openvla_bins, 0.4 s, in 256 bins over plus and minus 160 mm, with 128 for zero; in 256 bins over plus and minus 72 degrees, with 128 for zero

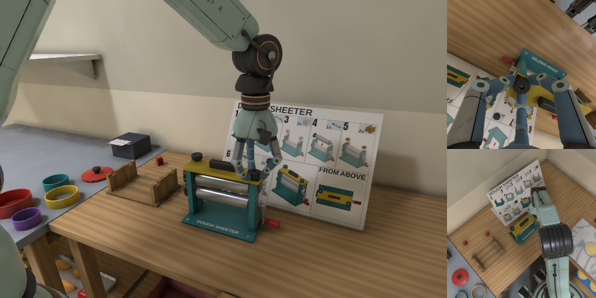R 70 53 589, 3 93 38, -91 -13 40, 24, tips 0 -21 146, 18 10 146, -17 10 146. Base. Camera 448, -2 -92 -39

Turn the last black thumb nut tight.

128 128 128 130 202 158 16 128 131 126 123 125 125 133 125 125 128 128 128
